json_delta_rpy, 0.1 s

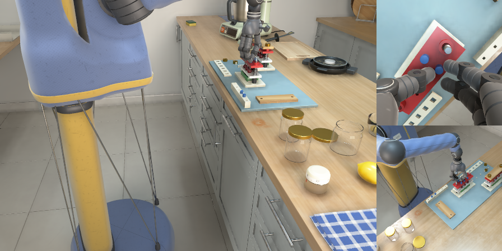R 689 -45 1064, 1 -1 -100, -95 -31 0, 10, tips 0 -18 176, 15 16 178, -15 13 177. Base. Camera -206 -1273 1518, 37 79 -48, 91 -42 0

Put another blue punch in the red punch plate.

{"arm": {"position": {"x": -0.2, "y": 0.3, "z": 0.9}, "grip": 0.09, "thumb": {"thumb_x": 0.0, "thumb_y": -2.5, "thumb_z": 0.2}, "index": {"index_x": 0.0, "index_y": 1.7, "index_z": 0.0}, "middle": {"middle_x": 0.0, "middle_y": 1.9, "middle_z": 0.1}}}
